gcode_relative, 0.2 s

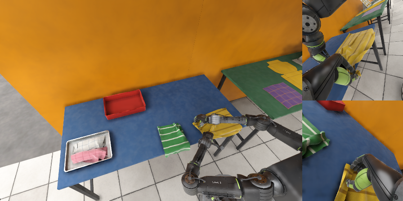R 591 160 825, 1 6 -100, 99 10 2, 35, tips 15 22 124, 21 72 125, 4 72 125, -12 72 122, -27 74 109. L 422 153 819, 0 -22 -98, -70 69 -16, 0, tips 17 -36 125, 17 -51 126, 7 -45 63, -10 -43 56, -22 -42 51. Base. Camera 58 747 1909, 64 -20 -74, -31 -95 -2

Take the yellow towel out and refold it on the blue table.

T1 G91 G1 X-1.8 Y0.6 Z-3.7 A0.0 B0.0 C0.0 S35.5
